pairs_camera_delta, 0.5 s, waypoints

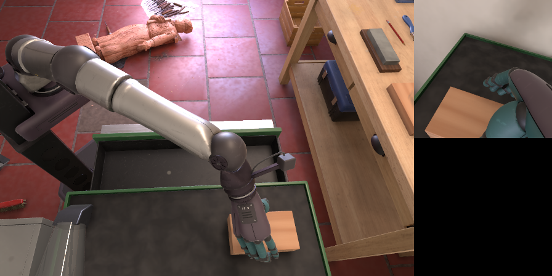R 143 206 592, 43 40 81, 4 89 -46, 96, tips 15 -12 123, 21 106 124, 4 106 125, -12 107 122, -28 104 102. Camera 1672, 3 -48 -88

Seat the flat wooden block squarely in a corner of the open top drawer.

position x=-2 y=+20 z=+38 rotation rx=+0.1 ry=-0.4 rz=-0.4 thumb thumb_x=+0 thumb_y=+1 thumb_z=+0 index index_x=+0 index_y=+0 index_z=+0 middle middle_x=+0 middle_y=+0 middle_z=+0 ring ring_x=+0 ring_y=+0 ring_z=+0 little little_x=+0 little_y=+1 little_z=+0
